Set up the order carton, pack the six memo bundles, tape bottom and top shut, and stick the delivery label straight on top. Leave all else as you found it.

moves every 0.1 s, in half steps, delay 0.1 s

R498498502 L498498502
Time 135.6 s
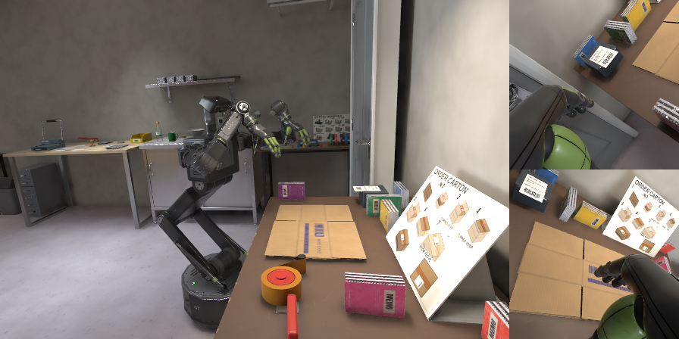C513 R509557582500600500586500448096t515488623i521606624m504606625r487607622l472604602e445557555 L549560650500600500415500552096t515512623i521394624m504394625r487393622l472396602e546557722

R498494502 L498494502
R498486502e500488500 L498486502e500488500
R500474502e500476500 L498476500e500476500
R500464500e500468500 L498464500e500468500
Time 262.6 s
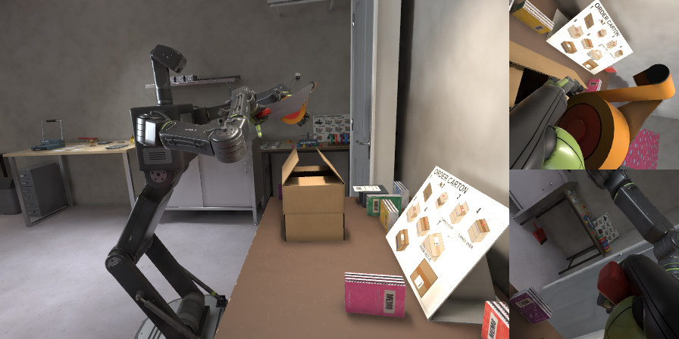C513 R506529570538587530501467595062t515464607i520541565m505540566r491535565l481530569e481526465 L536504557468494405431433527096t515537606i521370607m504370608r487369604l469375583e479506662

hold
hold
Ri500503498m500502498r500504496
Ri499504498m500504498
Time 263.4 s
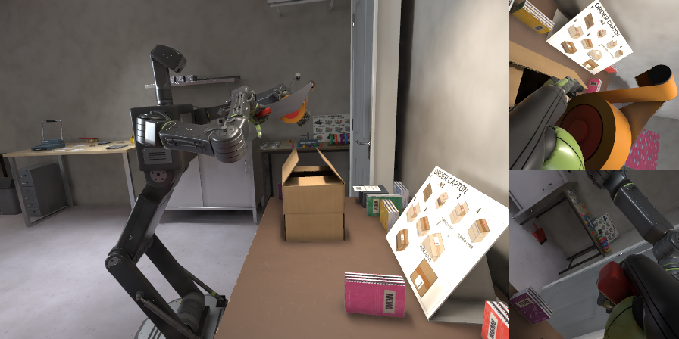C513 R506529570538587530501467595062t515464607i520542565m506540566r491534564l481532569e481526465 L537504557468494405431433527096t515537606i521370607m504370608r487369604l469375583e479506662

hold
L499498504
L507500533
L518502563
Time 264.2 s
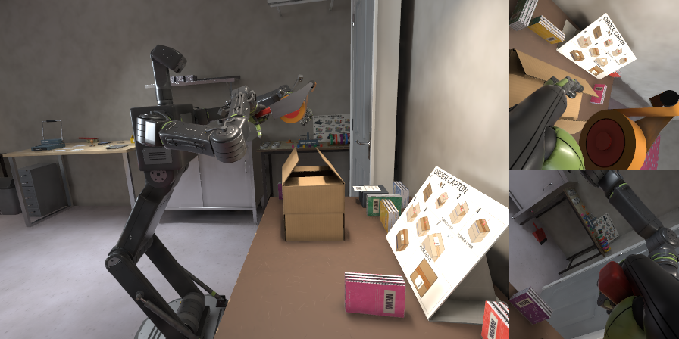C513 R506529570538587530501467595061t515464607i520541565m505539565r491534563l480534570e481526465 L543505575469494405431433527096t515537606i521370607m504370608r487369604l469375583e476510667

L510500542
L500498512
hold
hold
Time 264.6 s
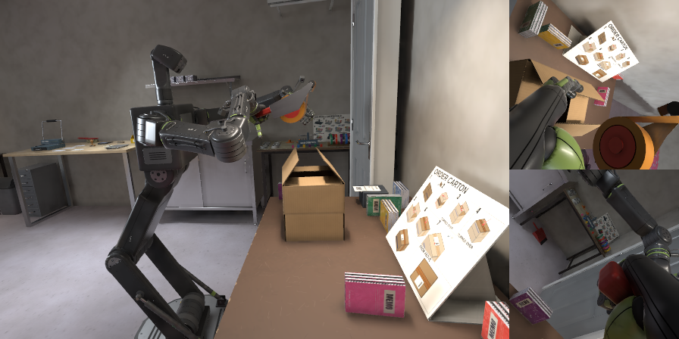C513 R506529570538587530501467595061t515464607i520541565m505539565r491534563l480534570e481526465 L545506584468494405431433527096t515537606i521370607m504370608r487369604l469375583e475512669

hold
hold
L497498495
hold
L497498495
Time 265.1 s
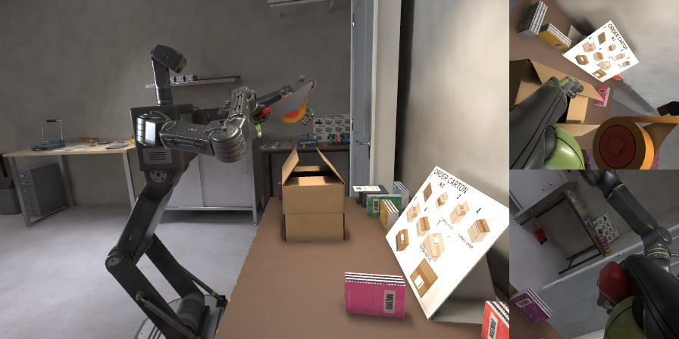C513 R506529570538587530501467595061t515464607i520541565m505539565r491534563l480534570e481526465 L545506583468494405431433527096t515537606i521370607m504370608r487369604l469375583e475512668

hold
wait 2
Ri501502498m501502498r499503496l501498490
Ri501503497m501503497
Rm501504496 L496496497
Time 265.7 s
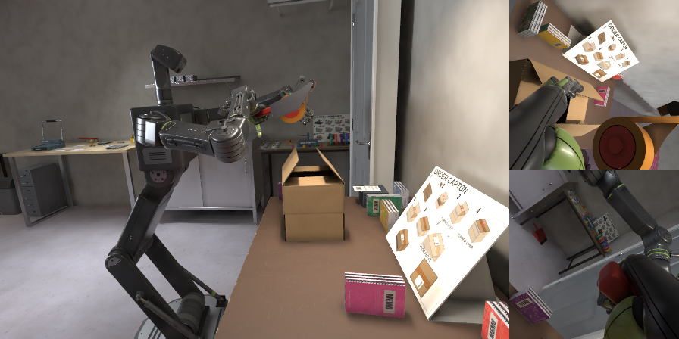C513 R505529570538587530501467595061t515464607i521541565m506539565r491534563l480533565e481526465 L545506583468494405431433527096t515537606i521370607m504370608r487369604l469375583e475512668

Rt500501501l501500497
Ri500503496m499503496r498503495
Ri499503496l501500499
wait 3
Lt505497503i501499499m500499500
Lt533476511i502495497m500495500r500499500
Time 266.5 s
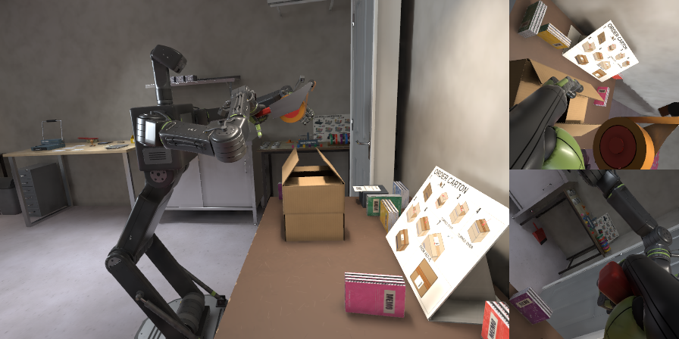C513 R505529570538587530501467595060t515465608i520541565m505539565r490534563l480532563e481526465 L545506583468494405431433527096t515537606i521370607m504370608r487369604l469375583e475512668

Lt560443506i504491494m500488500r499495499l498501501
Lt563411487i505489492m500484498r497493498l495501501
Lt530396465i504493494m500482493r496490495l493502502
Lt489411461i502496496m500490495r496494497l493502501
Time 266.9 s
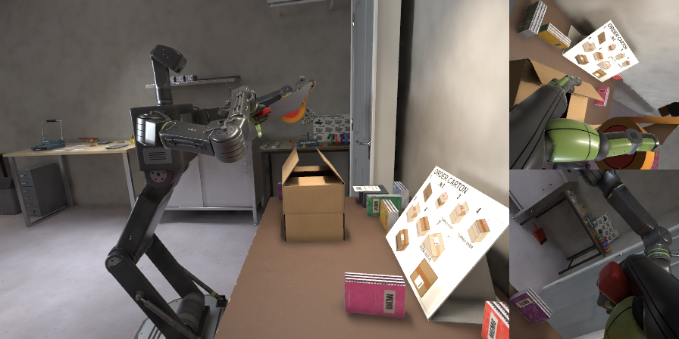C513 R505529570538587530501467595060t515465608i520541565m505539565r490534563l480532563e481526465 L545506583468494405431433527096t583471608i525360600m504355607r485362602l466376584e475512668

Lt470444474i501498498r498497498
Lt475475489m500499500r499498499
Lt487491497r500498498
R505488495504502501500 L496502497503502492500t494497499r500498498
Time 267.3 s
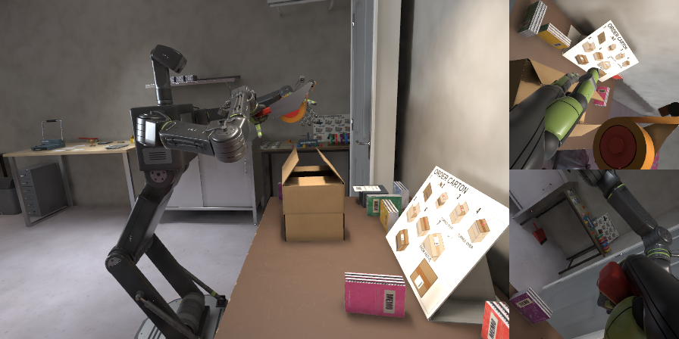C513 R506529570538587530501467595060t515465608i520541565m505539565r490534563l480532563e481526465 L545506583468494405431433527032t559398575i527357597m504346602r482356599l461378585e475512668

R516474490513508508500 L495512493511506479500m500500499
R524462485521514511500 L495518489514508472500m500499498
R527458483525514511500 L494520487514510470500m500499499
R525458483525514511500 L493520489515510468500m500501500
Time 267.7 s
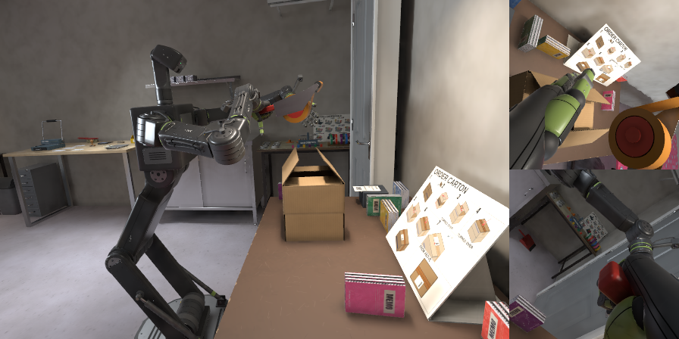C513 R509524569534587536509459591060t515465608i520541565m505539565r490534563l480532563e479527463 L545509582465504407424441526029t555396574i527357597m504346602r482355597l460378585e475512668

R524460485522514513500 L493520491517510468500m500501501
R524460485522514513500 L493520491517510468500m500501501
R524460485523514511500 L493518491515508468500
R524462485523514511500 L493520489515508468500
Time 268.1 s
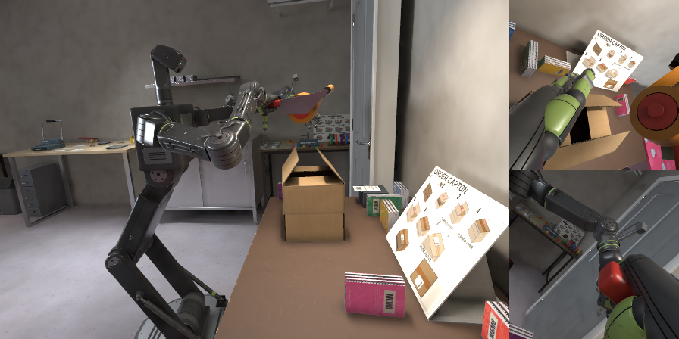C513 R516515566528581551526443578060t515465608i520541565m505539565r490534563l480532563e478529461 L544515580461527412412460527030t555396574i527357597m504346602r482355597l460378585e476513667

R524462487522514513500 L491520489515510468500
R524462487522514513500 L491520491515510468500
R524462487523514511500 L491518491515510468500
R524462487523514511500 L491520491516508470500
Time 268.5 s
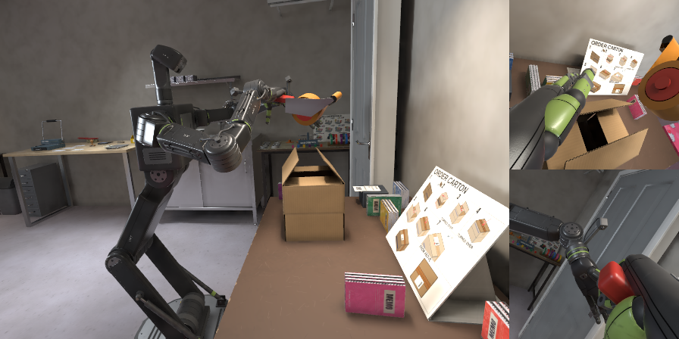C513 R522507564524574563541433562060t515465608i520541565m505539565r490533563l480532563e477531461 L543521578464545419407479530029t555396574i527357597m504347602r482355597l460378585e476514668

R522464487522514513500 L491520489517508468500
R522462487522514513500 L491520491515510468500e500496500
R524464487522514513500 L491522491515510468500
R524462487522514513500 L491520489515510468500
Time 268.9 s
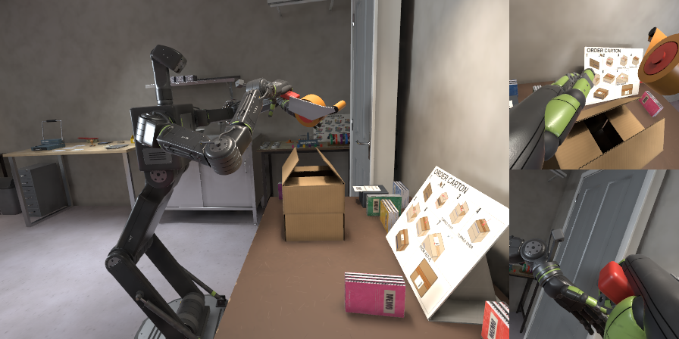C513 R527499562523563574556429543060t515465608i520541565m505539565r490533563l480532563e477533461 L542527577471563428407498536029t555396574i527357597m504347602r482355597l460378585e475514668

R522464487520514513500 L489520488514510470500
R522462487520514513500 L489522490514510470500
R522462487522514513500 L489522490517508468500
R522462487522516513500 L489522488515508468500
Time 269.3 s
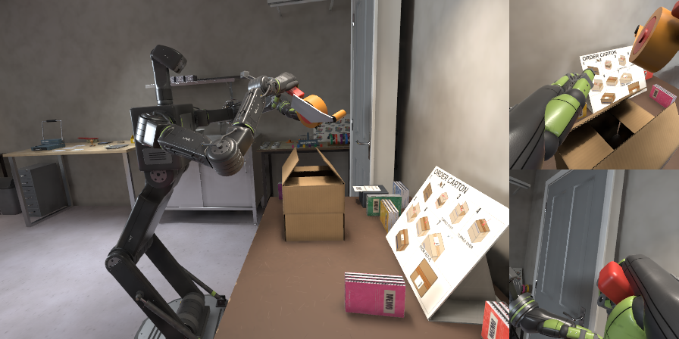C513 R533491559524551583568430523060t515465608i520541565m505539565r490534563l480532563e478535463 L541532575483576437411516544029t555396574i527357597m504347602r482355597l460378585e474515669

R522464489522516513500e508498513 L489520488515510468500
R522464489522514513500e510500517 L489522490515510468500
R522464489522514513500e513502524 L489522490515510468500
R522466489520514515500i501501498m500501498r500504496 L489524490516510470500
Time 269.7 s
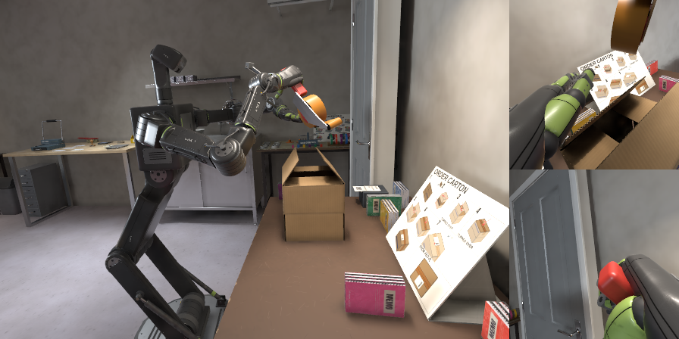C513 R539483557528537588578437502060t515465608i520541565m505539565r490534563l480532563e479536467 L540538573499585447421531552029t555396574i527357597m504347602r482355597l460378585e473515670

R522464489520514515500i502502498m500502498r501504496 L491524491516508470500
R522462489522514513500i503503497m501503497 L491524489515508468500
R522464489522514513500 L490524484514510470500
R522464489522514515500i501503496m500504496r500503495 L493524477512508473500
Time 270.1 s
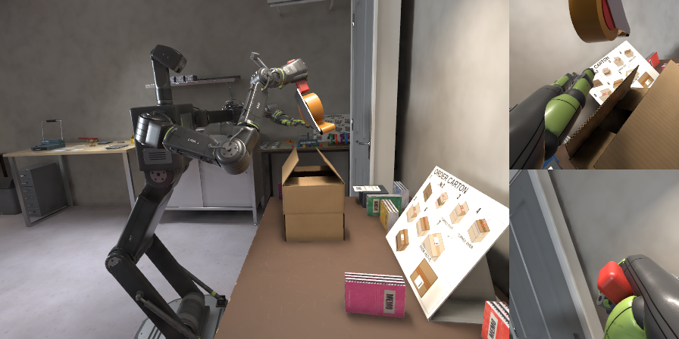C513 R544476555533526591583447485060t515465608i521541565m506539565r491534563l480532563e482537473 L539543572514589456432541561029t555396574i527357597m504347602r482355597l460378585e473517671

R521462491522514515500i499503495r499503494 L499524464511506477500
R521462491522514515500 L505524448508506483500
R522464489522514515500 L511524433506504489500e541516449
R522464489524514515500 L517524418503502492500e547518436
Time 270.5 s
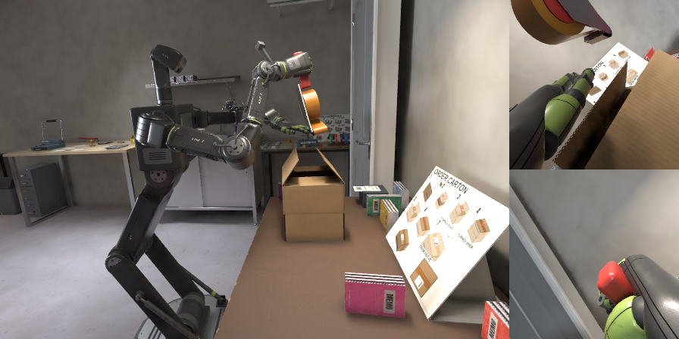C513 R550468553540513591587462468061t515465608i521541565m506540565r491534562l480532563e486536481 L540549564527589462443546568029t555396574i527357597m504347602r482355597l460378585e477520666

R522464489524516515500e513476526 L521524406
R519462491522516515500e512464516 L518532414
R519462491522514517500i500502498m500501498r499504497e511458512 L513548433
R513468494518510513500i500503497m500502497r498504497e507466507 L507546461
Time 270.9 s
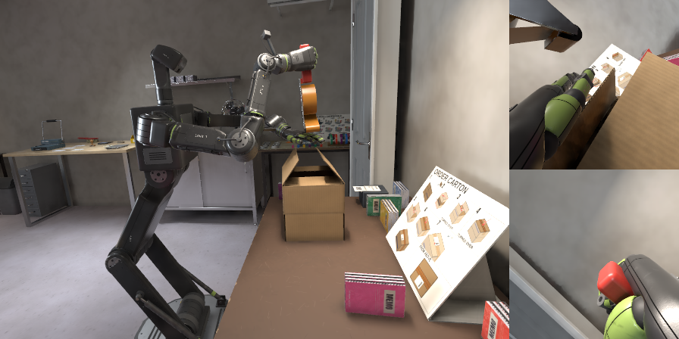C513 R557461551549501587586480452061t515465608i521541565m506540565r491534562l480532563e488531487 L545556546529589464445547569029t555396574i527357597m504347602r482355597l460378585e487525651

Rm499503496e504480503 L502522486
R498496502500502502500r498503496
Ri501502495r499503495 L496496499
Rm500503495r500502494
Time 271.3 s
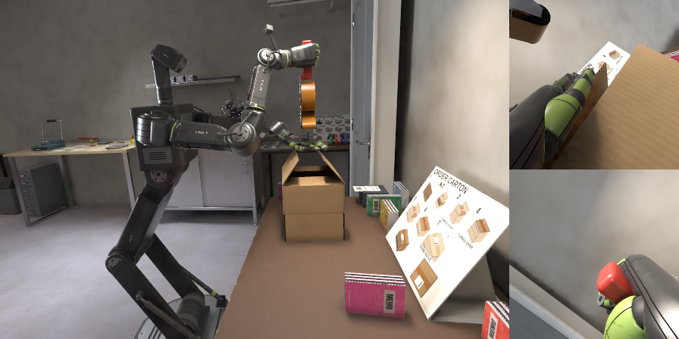C513 R559457550553496585584489447061t515465608i520541565m505539565r490534563l480532563e489527488 L546562541529588463445547569029t555396574i527357597m504347602r482355597l460378585e488530646

R496496499498500502500
hold
L498496502
hold
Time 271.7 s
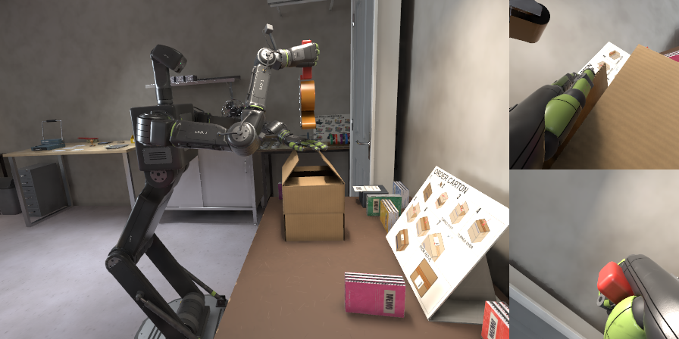C513 R559457550553497585584489447060t515465608i521541565m505539565r490534562l480532563e489526488 L546562540529588463445547569029t555396574i527357597m504347602r482355597l460378585e488530646

hold
hold
R498502526498500502500e502490502 L494516501
R501510553e502476498 L490534501
R501512565496500501500e505472509 L488542502
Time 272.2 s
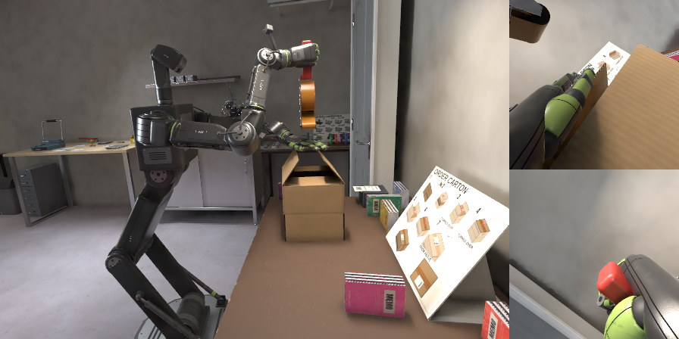C513 R559457550553497585584489447060t515465608i521541565m505539565r490534562l480532563e490525488 L546562541529588463445547569029t555396574i527357597m504347602r482355597l460378585e488531646

R501510563e506486527 L490538503
R501512563496500501500e507494537 L488544502t500500501
R502514561496500501500e506496541 L487550504
R504516561e504500541 L487556504t501501502
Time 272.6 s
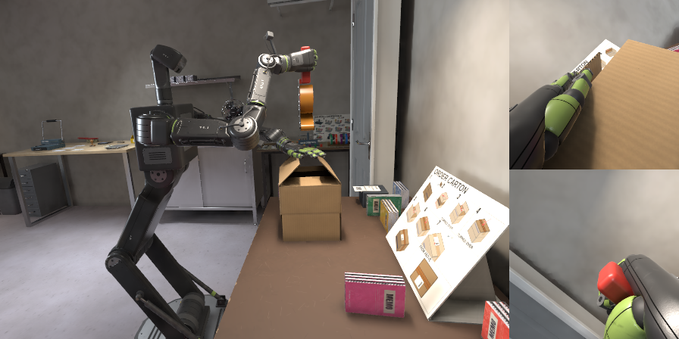C513 R560460564553499585584488447060t515465608i521541565m505539565r490534562l480532563e491522493 L544569541530588462445548569029t553395573i528356596m504345600r482355597l460378585e486537646

R504516559496500501500e504500545 L490550503504498503500t503502502i498501501m500503503
R502518557e502500541 L488546502505498505500t503502501m499503504
R501518555e501498536 L486546502t502501500m499504505
R502516547498500502500e500496530 L490546503505498505500t500500499i498502503
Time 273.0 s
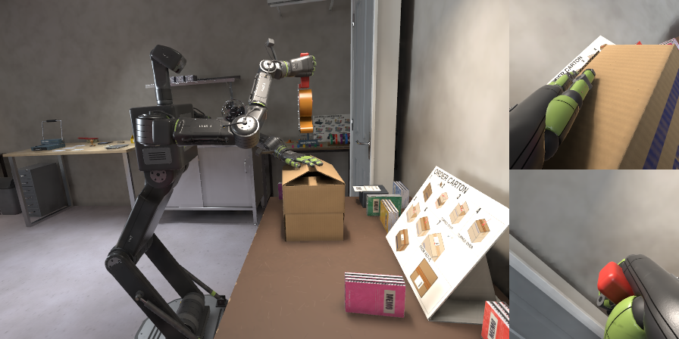C513 R561465579553501585584487448060t515465608i521541565m505539565r490534562l480532563e492522502 L542579541530588462446548569032t556396575i528354594m505344599r483355597l460377585e484543646

R502516541496500501500e501490524 L492544503i498502503
R501514536e500486514 L494540501m498506507
R501514536498500502500e501476510 L494540503507498507500i499506508m498506507l500500501
R500514542e500470512 L495532503t502501501i500505507m498506506r500501502
